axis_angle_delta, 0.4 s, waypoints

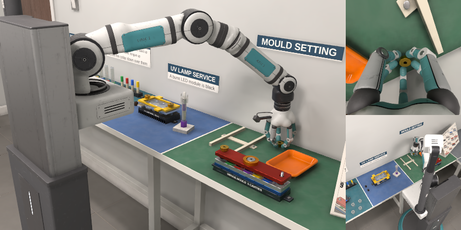R 698 -334 20, 10 0 -99, 99 1 10, 36, tips 0 -22 147, 22 -7 147, 17 22 147, -16 22 147, -22 -7 147. Base. Camera -470 -944 633, 64 67 -37, 72 -69 1

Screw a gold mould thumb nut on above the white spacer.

position: 0.0 0.0 0.0; gripper: 1.0; thumb: 0.0 1.1 -0.6; index: -1.5 0.5 -0.9; middle: -1.2 -1.6 -0.8; ring: 1.2 -1.6 -0.9; little: 1.4 0.4 -0.8
base: 0.0 0.0 0.0
